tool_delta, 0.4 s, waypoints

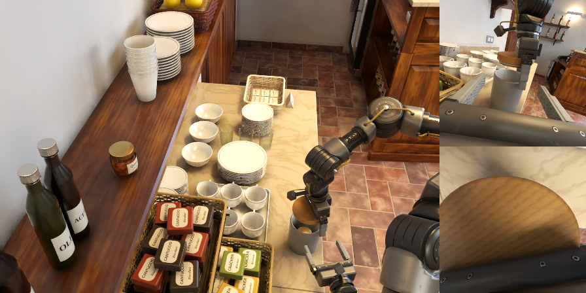R 329 1131 949, 11 99 2, -20 0 98, 108. L 322 1099 811, -20 0 98, 98 0 20, 98. Camera 1255, 0 64 77, 100 0 0

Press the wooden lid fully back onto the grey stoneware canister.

R506498540500501500490 L500500500500500500511
